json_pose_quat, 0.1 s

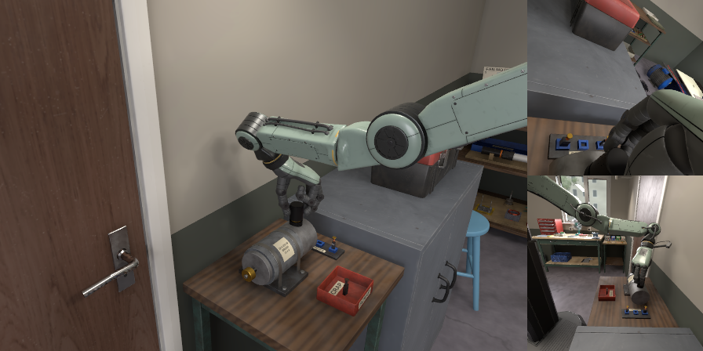R 713 86 157, 1 0 -100, -26 -97 -1, 32, tips 19 30 149, 31 81 150, 8 81 150, -14 52 67. Camera -17 660 673, 77 -49 -41, -54 -84 1
{"arm": {"position": [0.713, 0.086, 0.157], "rotation": [0.003, -0.991, 0.131, -0.002], "gripper": 0.032, "thumb": [0.019, 0.030, 0.149], "index": [0.031, 0.081, 0.150], "middle": [0.008, 0.081, 0.150], "ring": [-0.014, 0.052, 0.067]}}

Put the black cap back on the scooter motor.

{"arm": {"gripper": 0.042, "thumb": [0.019, 0.024, 0.148], "index": [0.031, 0.086, 0.150], "middle": [0.008, 0.086, 0.150], "ring": [-0.014, 0.049, 0.074]}}
